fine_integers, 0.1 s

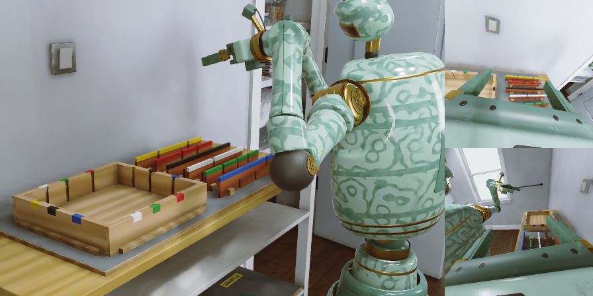R 430 -81 375, -17 98 -7, 98 17 10, 110. L 337 367 397, 92 -24 -29, -24 -97 6, 110. Base. Camera -426 1535 556, 53 -81 -27, -83 -55 3
43045,-8103,37516,-10704,-14095,-11275,11000,33654,36743,39714,23694,-2281,17397,11000,0,0,0

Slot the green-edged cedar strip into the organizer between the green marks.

43050,-8088,37517,-10704,-14099,-11277,11000,33759,36790,39617,23673,-2327,17373,11000,-5,1,0
